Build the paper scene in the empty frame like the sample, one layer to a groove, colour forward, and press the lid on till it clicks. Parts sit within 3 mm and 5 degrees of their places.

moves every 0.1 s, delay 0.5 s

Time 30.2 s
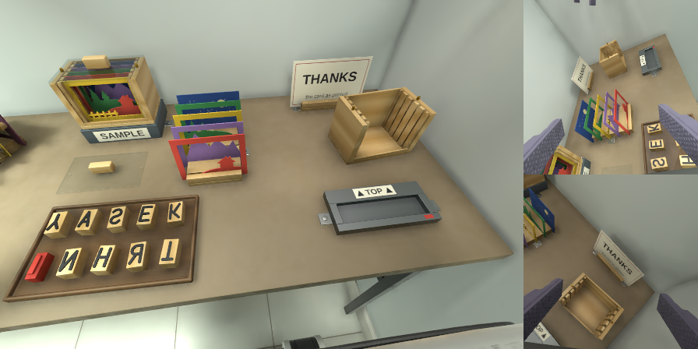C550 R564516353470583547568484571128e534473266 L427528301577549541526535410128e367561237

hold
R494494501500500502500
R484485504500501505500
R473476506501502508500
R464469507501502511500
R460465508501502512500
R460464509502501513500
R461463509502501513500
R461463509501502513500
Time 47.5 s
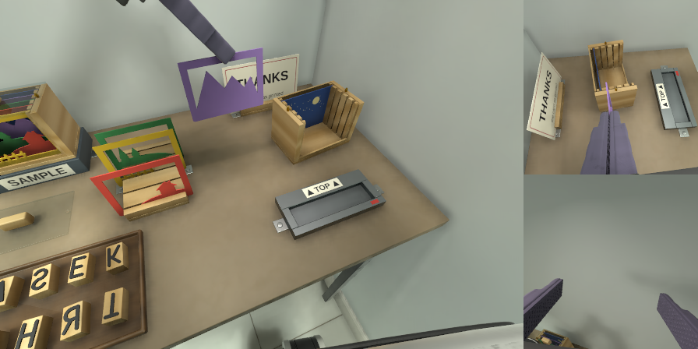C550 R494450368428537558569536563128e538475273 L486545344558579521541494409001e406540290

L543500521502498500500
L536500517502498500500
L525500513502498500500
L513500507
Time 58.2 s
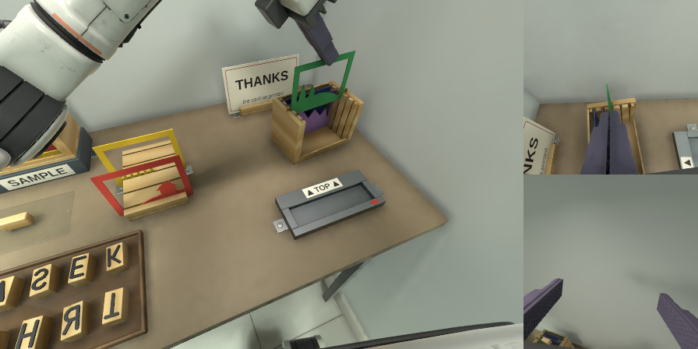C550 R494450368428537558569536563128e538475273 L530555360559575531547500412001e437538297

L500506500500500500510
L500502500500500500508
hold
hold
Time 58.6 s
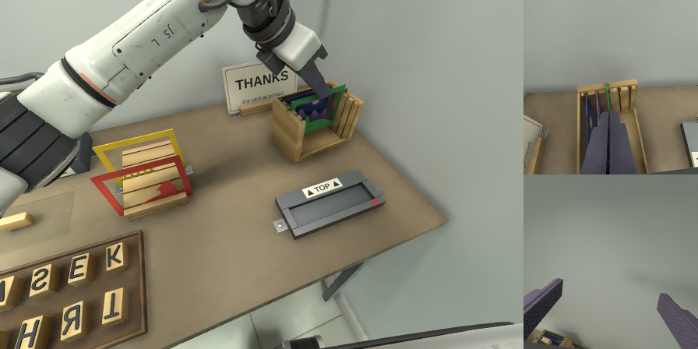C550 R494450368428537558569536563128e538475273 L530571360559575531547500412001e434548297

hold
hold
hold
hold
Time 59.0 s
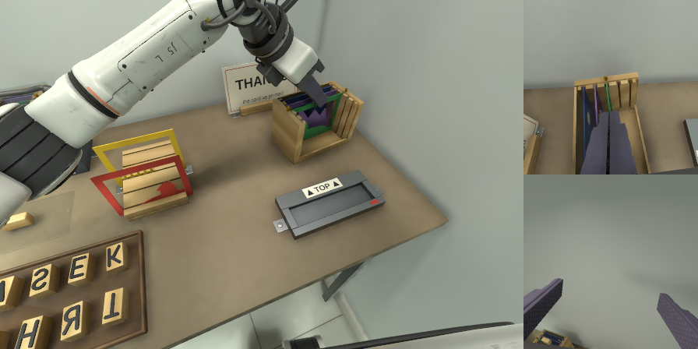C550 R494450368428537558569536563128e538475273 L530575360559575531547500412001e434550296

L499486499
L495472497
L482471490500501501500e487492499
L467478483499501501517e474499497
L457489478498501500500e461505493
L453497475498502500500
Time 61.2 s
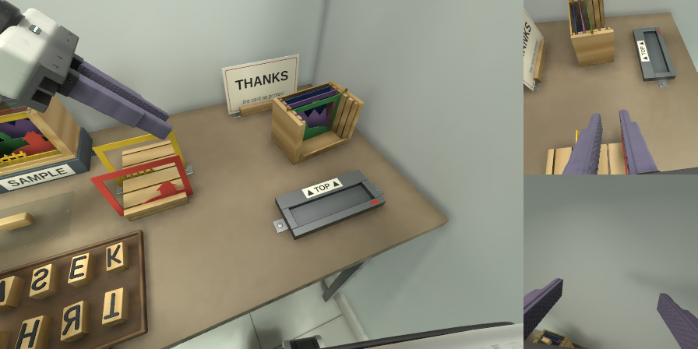C550 R494450368427537558569536563128e538475273 L459562322559578520540493408024e377554264

hold
hold
L506508501
L512517503499500500500
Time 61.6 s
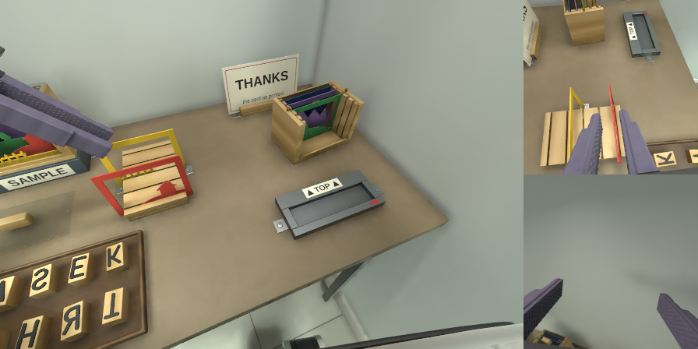C550 R494450368427537558569536563128e538475273 L443562313559579517538492408024e369553250

L515522504
L516522505
L515520504
L512516503
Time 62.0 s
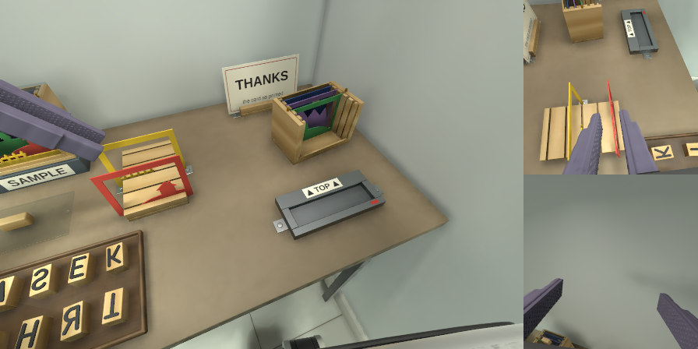C550 R494450368428537558569536563128e538475273 L442562312560579516537491407024e369553249

L507510501
L503503501500500500500
L500500500
L499499500500500500476
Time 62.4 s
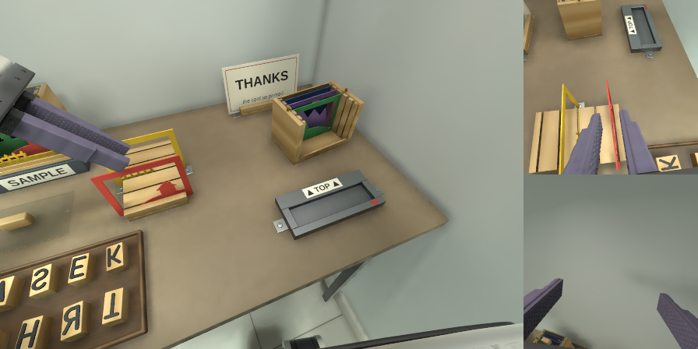C550 R494450368428537558569536563128e538475273 L448571314560579515537490407024e370556251

hold
hold
L500500500
hold
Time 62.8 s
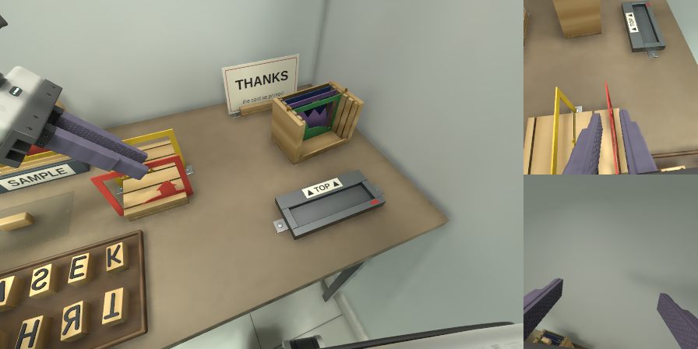C550 R494450368428537558569536563128e538475273 L451576315560579515537490407024e371558252

hold
L500498500
L500487501
L500474503
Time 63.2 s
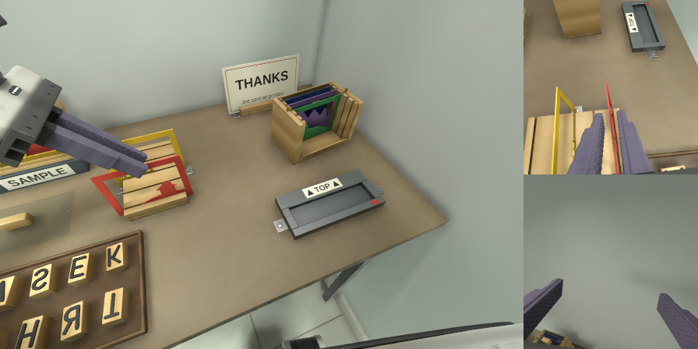C550 R494450368428537558569536563128e538475273 L451575314560579515537490407007e371558252

L500462505
L503454507
L512454510500499501500
L522460514
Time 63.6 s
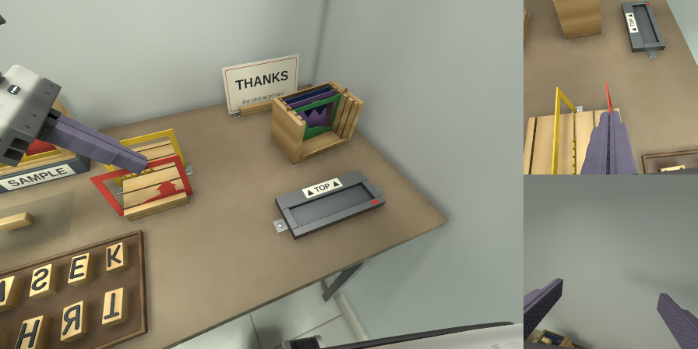C550 R494450368428537558569536563128e538475273 L451574314560579515537490407001e371558252

L532471518501499500500
L539481521502498500500
L544491522502498500500
L546497522502498500500
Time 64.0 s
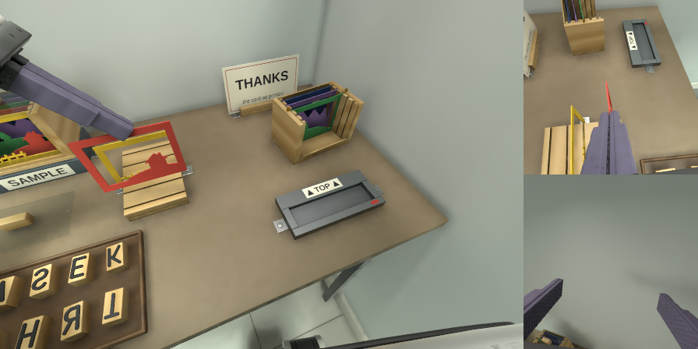C550 R494450368428537558569536563128e538475273 L452557317560579515537490408001e374552260

L546500522502498501500
L545501521502498501500
L546501521502498500500
L546500522503498500500
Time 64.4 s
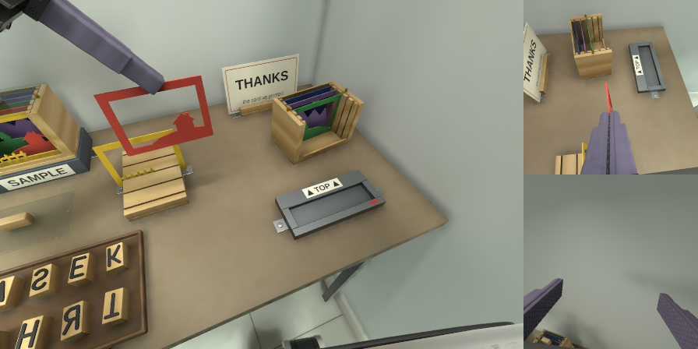C550 R494450368428537558569536563128e538475273 L467545325558579517539492408001e385544275

L546500522503498500500
L545500521502498500500
L545501522502498500500
L546501522502498500500
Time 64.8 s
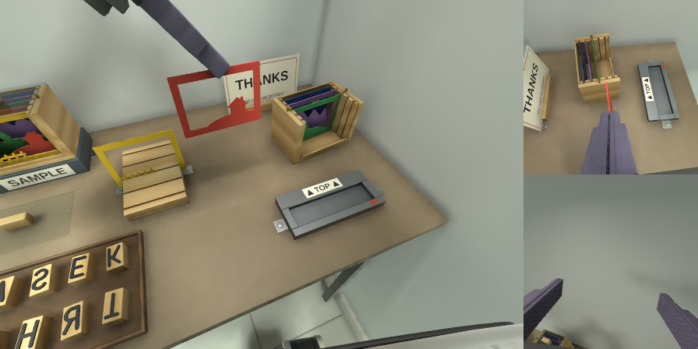C550 R494450368428537558569536563128e538475273 L487545335556580520541494409001e400539286

L546501522502498500500
L544500521503498500500
L535500517502498499500
L525500513502498499500
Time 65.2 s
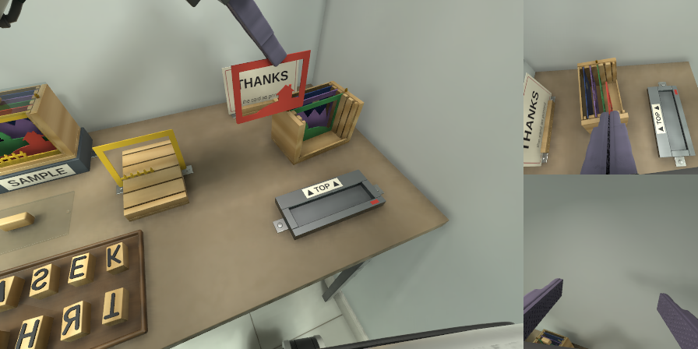C550 R494450368428537558569536563128e538475273 L508545344555580524544496410001e416534293

L513500508
hold
hold
hold
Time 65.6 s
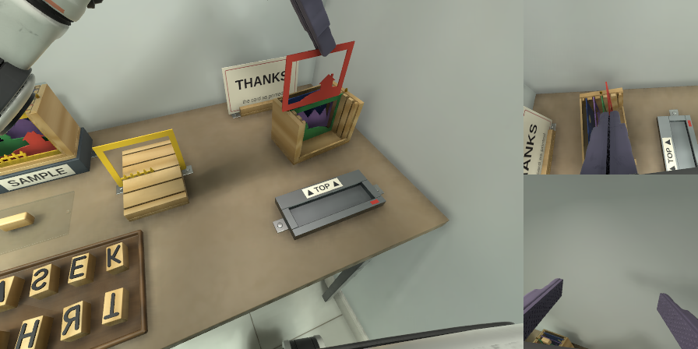C550 R494450368428537558569536563128e538475273 L527546353554580527546499411001e436529296

L500503500
L500507501
L500514501
L500520500
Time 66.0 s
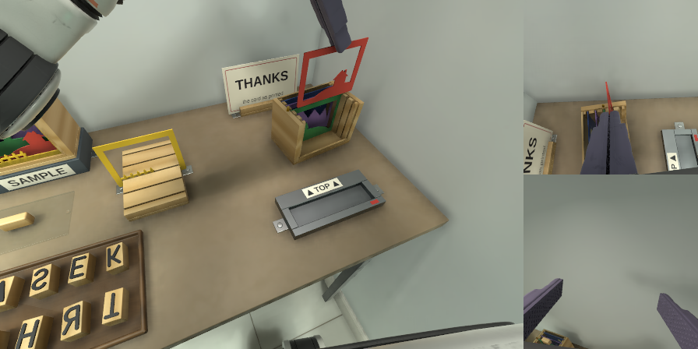C550 R494450368428537558569536563128e538475273 L532546356554579529547500412001e443527296

L500528500
L500535500
L500540500
L499540500
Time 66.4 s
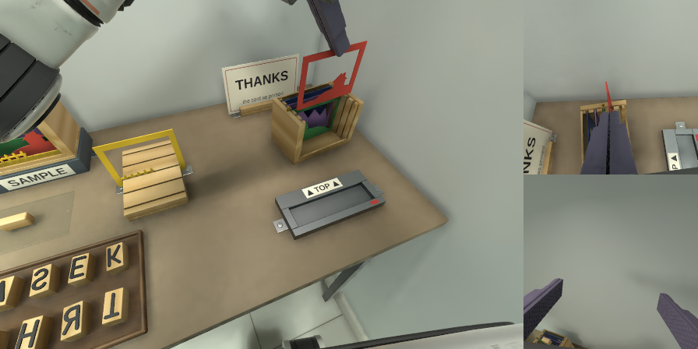C550 R494450368428537558569536563128e538475273 L532547356554579529547500412001e442528296

L499531500
L500521500e498516499
L500513500
L500507500500500500510
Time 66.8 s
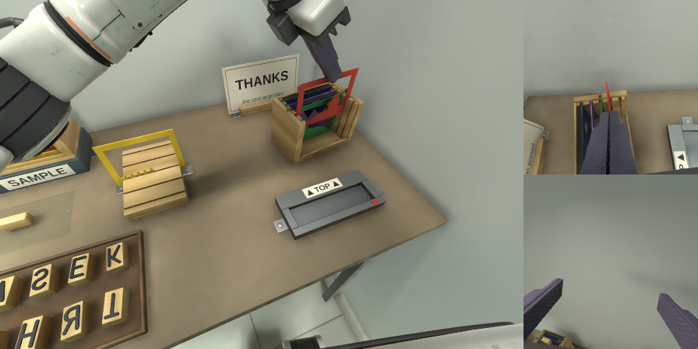C550 R494450368428537558569536563128e538475273 L532562356554579529547500412001e439536297

L500502500500500500508
hold
hold
hold
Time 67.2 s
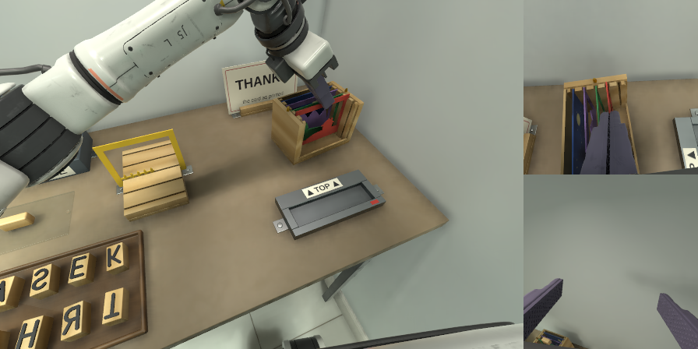C550 R494450368428537558569536563128e538475273 L532574356554579529547500412001e437545297

hold
hold
hold
L499487500
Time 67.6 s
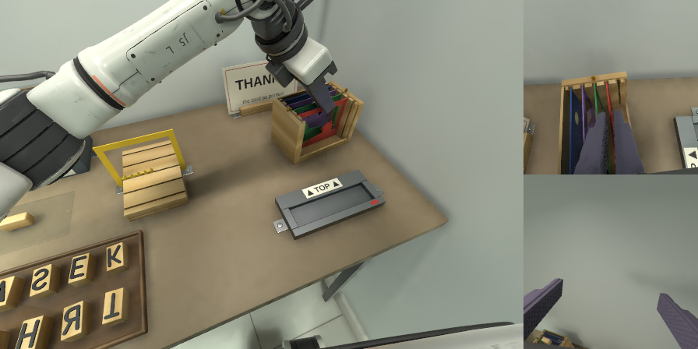C550 R494450368428537558569536563128e538475272 L532575356554579529547500412009e436546297

L496475499
L484472496500501500500
L469476492499501499517
L459486489499501499500
L454495487499502499500
L453500486498502499500
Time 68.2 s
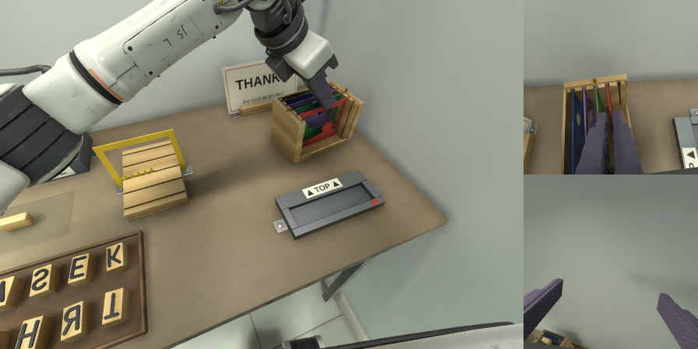C550 R494450368428537558569536563128e538475272 L532571356554579529547500412007e437545297

L452501487498502499500
L452501487499502499500
L452501487499502499500
L452501486498502499500
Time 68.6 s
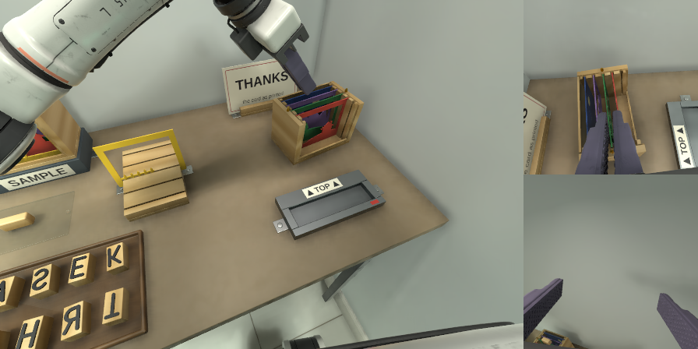C550 R494450368427537558569536563128e538475273 L518563352555579528546499411014e426542296

L453501486498502499500
L453501487498502499500
L453500487
L452500487498502499500
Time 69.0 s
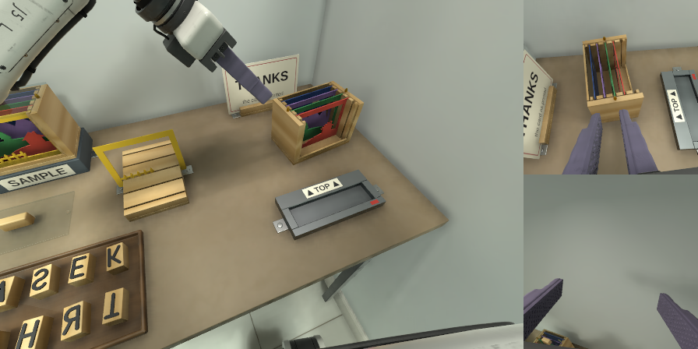C550 R494450368427537558569536563128e538475272 L496563346557578525544497410024e408546290

L452500487
L453500487499502500500
L453500487499502499500
L453500487498501499500
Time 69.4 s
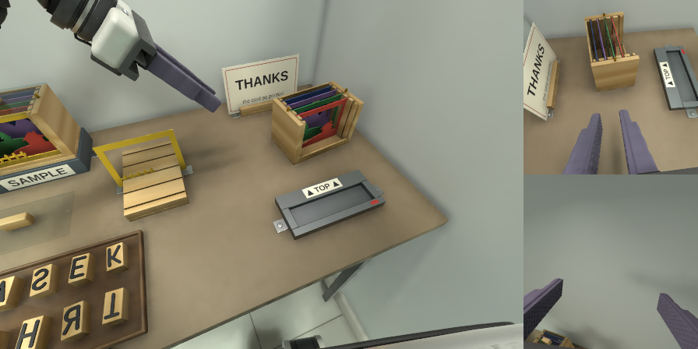C550 R494450368427537558569536563128e538475273 L475563340560577522541494409024e392550280

L455501488498501499500
L463501490499502500500
L473500492499501500500
L487500496
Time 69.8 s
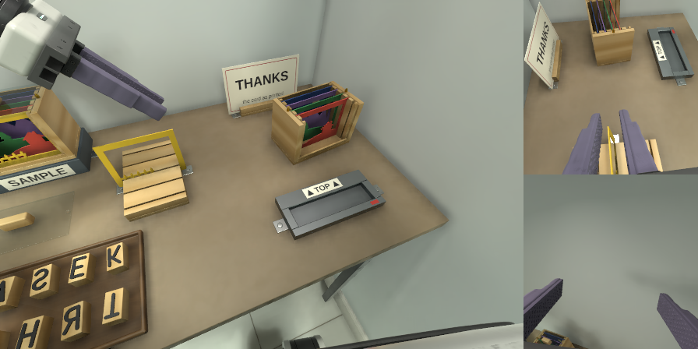C550 R494450368427537558569536563128e538475273 L454563334561577520539493408024e380551269

L496500499
hold
hold
L507508502
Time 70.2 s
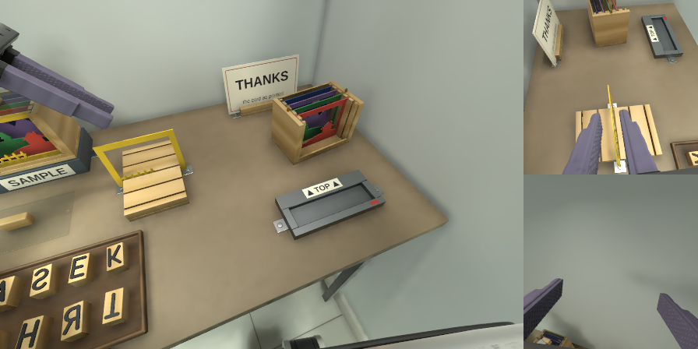C550 R494450368427537558569536563128e538475273 L436563329563576517537491408024e373551258

L513516504
L517520505
L517521505
L516520504
L513516503
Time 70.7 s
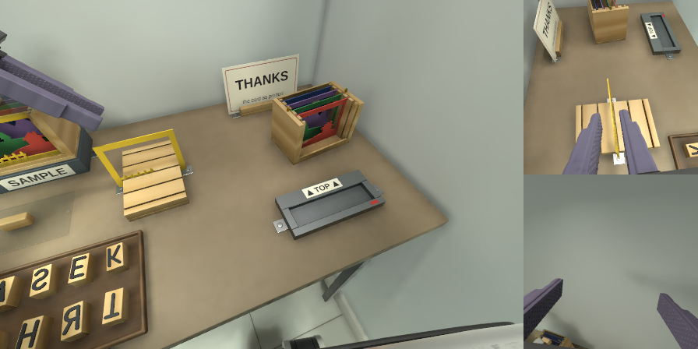C550 R494450368428537558569536563128e538475273 L434563329563576517537490408024e372551256

L507509502
hold
hold
L500500500500501500476
